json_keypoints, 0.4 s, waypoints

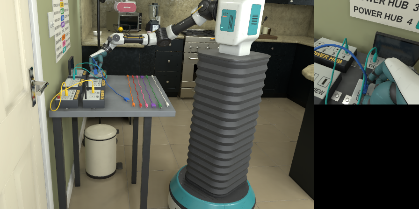R 502 -604 922, 26 40 -88, 83 -56 -1, 5, tips 16 33 124, 16 62 125, 6 44 66, -10 41 58, -21 40 53. Base. Camera 1391 872 1338, -65 -68 -34, -73 68 6
{"arm": {"points": [471.1, -652.1, 1027.5, 491.8, -597.3, 922.0, 512.9, -611.5, 921.8], "thumb": [15.6, 32.6, 124.3], "index": [15.6, 61.9, 125.0], "middle": [6.4, 44.2, 65.9], "ring": [-9.7, 40.7, 58.2], "little": [-21.2, 40.0, 52.6]}, "base": [0.0, 0.0, 0.000]}

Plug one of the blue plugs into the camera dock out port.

{"arm": {"points": [471.0, -652.0, 1028.2, 494.1, -598.9, 922.6, 510.7, -610.0, 922.5], "thumb": [20.1, 71.6, 104.3], "index": [22.6, 26.8, 106.0], "middle": [6.4, 45.2, 63.0], "ring": [-9.8, 41.2, 57.3], "little": [-21.1, 40.5, 51.5]}, "base": [0.1, -0.2, -0.001]}
